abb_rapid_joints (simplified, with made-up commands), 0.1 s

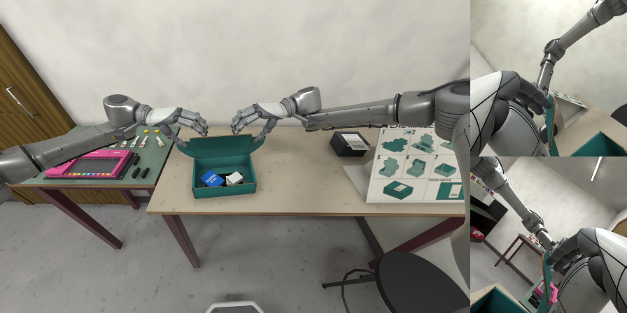R joints 88 59 -106 88 13 60 60, 600 -65 1084, -13 63 -77, -23 73 64, 85, tips 10 -1 133, 24 101 135, 7 100 136, -11 101 132. L joints 59 62 -63 88 -19 59 86, 588 114 1085, -6 -64 -76, 14 75 -64, 85, tips 10 1 133, 25 -101 135, 7 -100 135, -11 -101 132. Torso joints 721. Base. Camera 140 -3 1424, 73 -3 -69, -5 -100 0
T_ROB_R: MoveAbsJ [87.6,58.5,-105.8,88.1,13.5,59.7,60.3], v10, fine, tool0;
T_ROB_R: g_MoveTo 85.4;
T_ROB_R: Set_thumb [10.2,-0.8,133.3];
T_ROB_R: Set_index [24.1,101.1,135.5];
T_ROB_R: Set_middle [6.9,100.4,135.6];
T_ROB_R: Set_ring [-11.4,101.1,131.6];
T_ROB_L: MoveAbsJ [59.1,61.5,-63.3,88.3,-18.7,59.0,85.7], v10, fine, tool0;
T_ROB_L: g_MoveTo 85.4;
T_ROB_L: Set_thumb [10.2,1.1,133.4];
T_ROB_L: Set_index [24.6,-100.7,135.3];
T_ROB_L: Set_middle [6.5,-100.3,135.1];
T_ROB_L: Set_ring [-11.4,-100.7,131.6];
Set_torso [720.5];
Set_base [0.0,0.0,0.0];

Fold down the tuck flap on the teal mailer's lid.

T_ROB_R: MoveAbsJ [91.3,58.6,-107.6,89.3,7.0,57.3,59.4], v150, fine, tool0;
T_ROB_R: g_MoveTo 81.5;
T_ROB_R: Set_thumb [11.2,3.2,134.3];
T_ROB_R: Set_index [25.3,100.9,135.6];
T_ROB_R: Set_middle [6.9,100.6,135.6];
T_ROB_R: Set_ring [-11.4,101.2,131.6];
T_ROB_L: MoveAbsJ [63.6,62.3,-66.2,89.5,-25.4,59.1,85.9], v200, fine, tool0;
T_ROB_L: g_MoveTo 82.2;
T_ROB_L: Set_thumb [10.2,-1.6,133.8];
T_ROB_L: Set_index [24.9,-100.7,135.3];
T_ROB_L: Set_middle [6.5,-100.4,135.1];
T_ROB_L: Set_ring [-11.4,-100.9,131.6];
Set_base [0.2,0.1,0.0];
